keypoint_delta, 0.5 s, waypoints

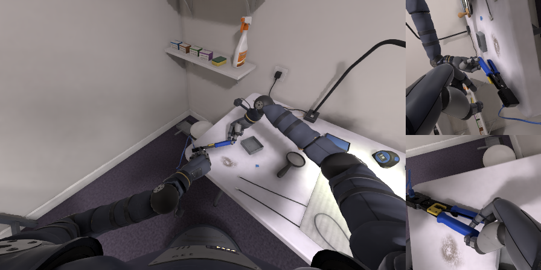R 138 526 409, -33 73 -60, -25 55 80, 6, tips 15 31 124, 16 59 125, 7 45 62, -10 42 56, -22 42 51. L -19 472 290, -12 42 90, -99 5 -15, 11, tips 15 -28 125, 15 -65 126, 6 -43 74, -10 -40 66, -21 -39 60. Base. Head 2 50. Camera 1323, 0 76 65, 100 0 0

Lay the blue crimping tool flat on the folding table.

R502499493496509511499501503t501511496i502488496m500500500r500500500l501499501 L500500500t500500500i500499500m500500500r500500500l500500500 B500500500
